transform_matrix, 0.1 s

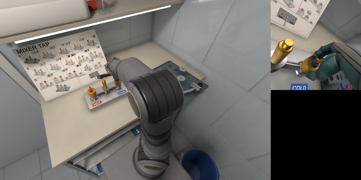R 475 -83 80, 0 1 -100, 85 -53 -1, 36, tips 12 14 104, 20 63 105, 5 62 105. Base. Head -34 50. Camera 3 114 591, 53 -36 -76, -56 -83 0
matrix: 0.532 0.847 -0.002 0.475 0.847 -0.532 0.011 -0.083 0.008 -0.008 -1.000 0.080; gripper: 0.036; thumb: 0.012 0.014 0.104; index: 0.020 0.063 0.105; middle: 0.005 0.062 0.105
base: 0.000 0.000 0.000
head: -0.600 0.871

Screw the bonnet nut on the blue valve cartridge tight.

matrix: 0.890 0.456 0.004 0.477 0.456 -0.890 -0.001 -0.084 0.003 0.003 -1.000 0.081; gripper: 0.021; thumb: 0.015 0.030 0.102; index: 0.019 0.056 0.104; middle: 0.005 0.055 0.103
head: -0.602 0.872
